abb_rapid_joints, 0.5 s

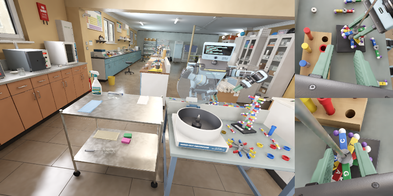R joints 123 28 -111 124 -146 67 91, 503 -33 93, 63 28 -73, 40 -92 0, 36. L joints 129 36 -92 80 -48 72 -60, 572 91 251, -13 -66 -74, -98 18 1, 36. Torso joints 348. Base. Camera 1831 -689 618, -91 -7 -40, -11 99 6
T_ROB_R: MoveAbsJ [123.3,28.1,-110.8,124.5,-145.9,66.5,90.9], vmax, fine, tool0;
T_ROB_R: g_MoveTo 35.8;
T_ROB_L: MoveAbsJ [129.4,35.5,-91.7,79.9,-47.9,71.8,-60.2], vmax, fine, tool0;
T_ROB_L: g_MoveTo 35.9;
Set_torso [348.3];
Set_base [0.0,0.0,0.0];

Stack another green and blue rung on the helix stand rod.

T_ROB_R: MoveAbsJ [127.7,32.5,-109.0,131.2,-140.5,67.2,88.4], vmax, fine, tool0;
T_ROB_L: MoveAbsJ [129.5,35.5,-91.7,79.9,-47.8,71.9,-60.1], vmax, fine, tool0;
